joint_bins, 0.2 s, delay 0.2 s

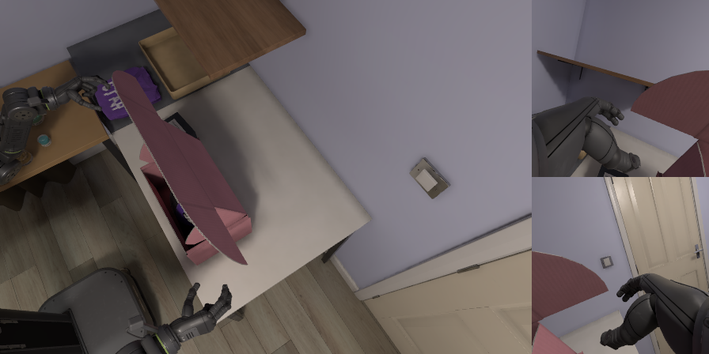R joints 29 38 6 115 38 -65 71, 599 -313 368, 66 61 -44, 74 -64 22, 56, tips 12 5 105, 20 74 105, 6 74 105, -8 34 55, -18 33 50. L joints 29 38 6 115 39 -64 70, 597 318 366, 66 -60 -45, -73 -64 -23, 56, tips 13 -5 105, 20 -74 105, 5 -73 106, -8 -34 55, -18 -33 50. Torso joints 715. Base. Camera 655 -450 1169, 22 34 -91, 84 -55 0

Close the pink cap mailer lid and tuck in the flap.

167 125 106 101 143 127 98 180 128 128 128 128 128 128 128 128 128 128 128 128 128 128 128 165 126 107 104 143 127 99 179 128 128 128 128 128 128 128 128 128 128 128 128 128 128 128 128 128 128 128
